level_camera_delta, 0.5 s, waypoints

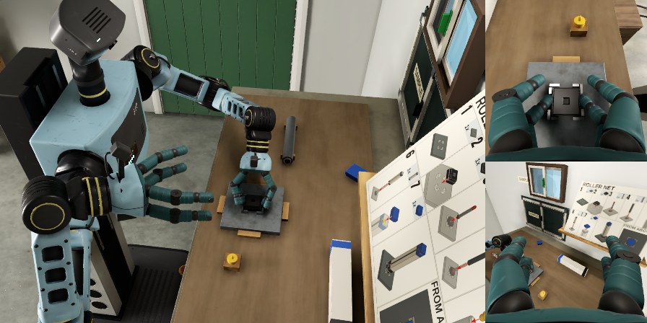R -90 549 492, 91 19 37, 39 -12 -91, 112, tips 19 -66 131, 19 66 131, -19 66 131, -19 -66 131. L 19 932 766, -9 75 -66, -99 1 14, 60, tips 19 38 131, 19 -38 131, -19 -28 132, -19 28 132. Base. Camera 993, -1 71 70, 100 1 0

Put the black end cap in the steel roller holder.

R500500500500500500500 L500503500500500500501t500500500i500500500m500498500r500502500 B500500500
